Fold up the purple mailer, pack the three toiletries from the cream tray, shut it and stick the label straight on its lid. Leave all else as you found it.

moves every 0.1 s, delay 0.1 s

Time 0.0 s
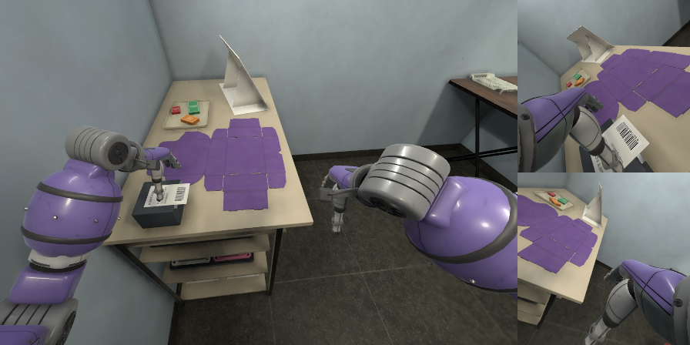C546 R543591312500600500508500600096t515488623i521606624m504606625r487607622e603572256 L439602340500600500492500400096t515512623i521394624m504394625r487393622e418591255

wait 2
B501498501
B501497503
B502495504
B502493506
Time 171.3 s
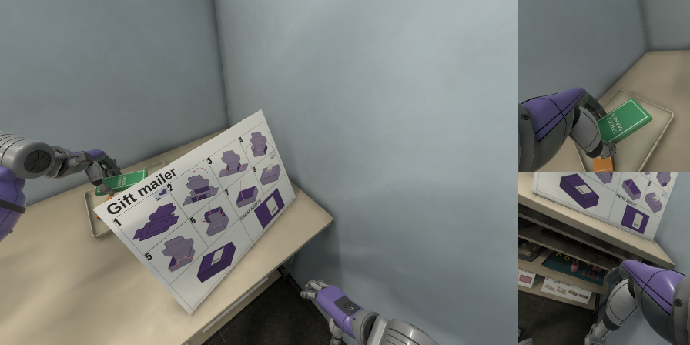C546 R540650270487599494457500590096t515488623i521605624m504606626r487607622e610577204 L401602338510599503527501404051t515486624i521420625m504421625r487422622e389569240

B482500499
B472499499
B462499499
B455499499
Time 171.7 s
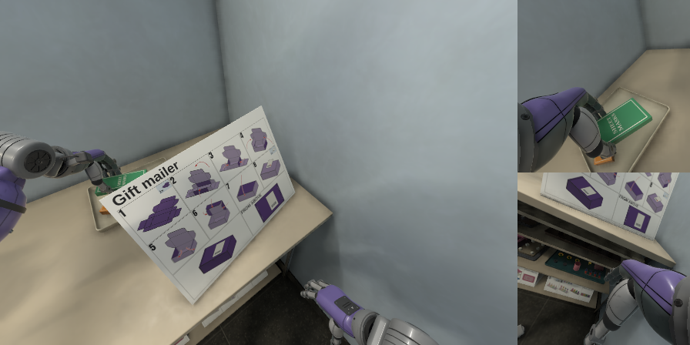C546 R540650270487599494457500590096t515488623i521605624m504606626r487607622e610577203 L401602338510599503527500404051t515486624i521420625m504421625r487422622e389569240

B448499498
B442499498
B439499498
B435498498
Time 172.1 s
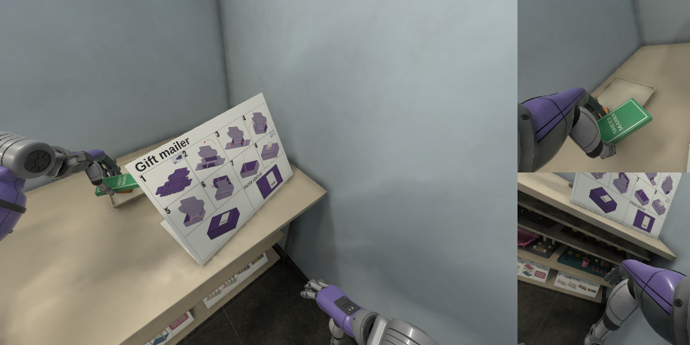C546 R540650270487599494457500590096t515488623i521605624m504606626r487607622e610577204 L401602338510599503527500404051t515486624i521420625m504421625r487422622e389569240

B433498498
B431498498
B431499498
B432499498
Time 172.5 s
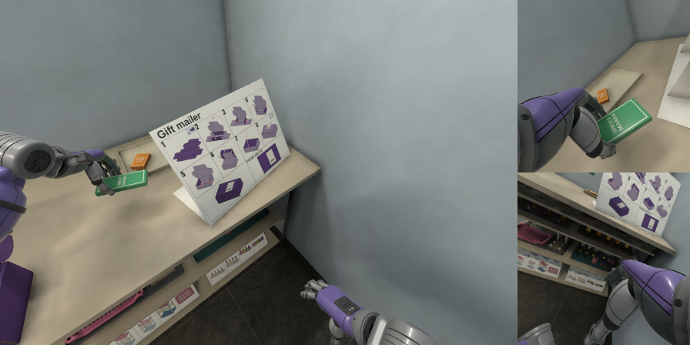C546 R540650270487599494457500590096t515488623i521605624m504606626r487607622e610577204 L401602338510599503527501404051t515486624i521420625m504421625r487422622e389569240

B436499498
B440499498
B446499498
B453499499
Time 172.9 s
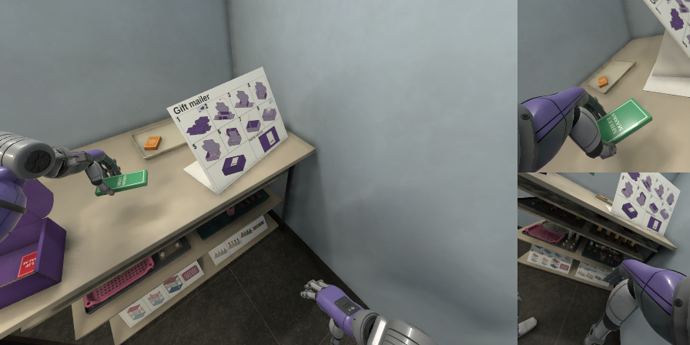C546 R540650270487599494457500590096t515488623i521605624m504606626r487607622e610577204 L401602338510599503527501404051t515486624i521420625m504421625r487422622e389569240

Lt500482497i501510499m499506499r501504499 B460499499
B468499499
B477499499
B486499500
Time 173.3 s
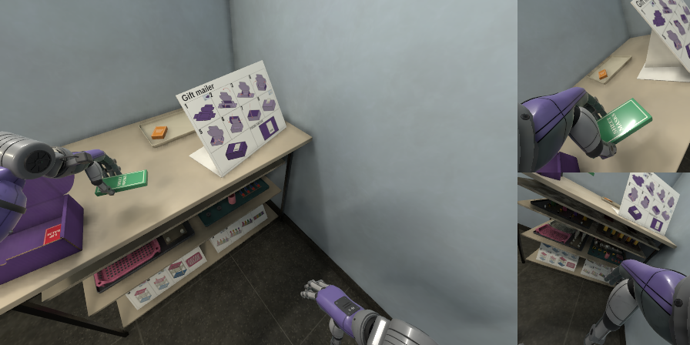C546 R540650270487599494457500590096t515488623i521605624m504606626r487607622e610578204 L401602338510599504527501404051t515487624i521420625m504421625r488422621e389569241

hold
hold
hold
hold
